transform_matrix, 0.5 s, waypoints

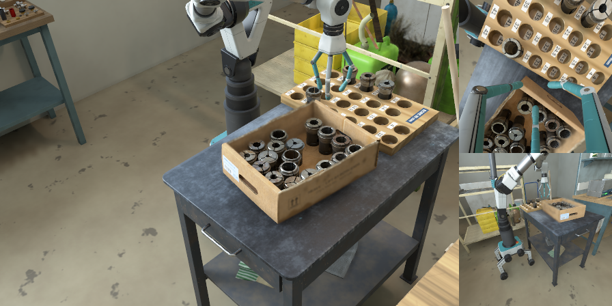R 531 -93 939, 0 0 -100, 100 -2 0, 63, tips 0 -38 199, 32 19 199, -33 19 200. Base. Camera 1325 -1201 1771, -60 50 -62, 68 73 -8
matrix: 0.017 1.000 0.002 0.531 1.000 -0.017 0.004 -0.093 0.004 0.002 -1.000 0.939; gripper: 0.063; thumb: 0.000 -0.038 0.199; index: 0.032 0.019 0.199; middle: -0.033 0.019 0.200
base: 0.000 0.000 0.000

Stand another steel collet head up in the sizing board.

matrix: 0.389 0.921 0.002 0.539 0.921 -0.389 -0.003 -0.165 -0.002 0.003 -1.000 0.927; middle: -0.033 0.019 0.199
